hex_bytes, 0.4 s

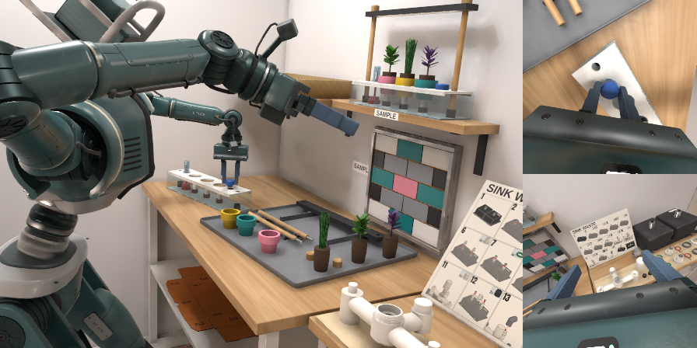R 119 93 755, 90 40 15, 16 0 -99, 110. L -84 418 1612, 0 100 0, -100 0 9, 31. Base. Camera 517, 1 24 97, 100 -5 0

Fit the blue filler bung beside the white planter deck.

8008008008008008000007FD7E8890800800800C34800800800
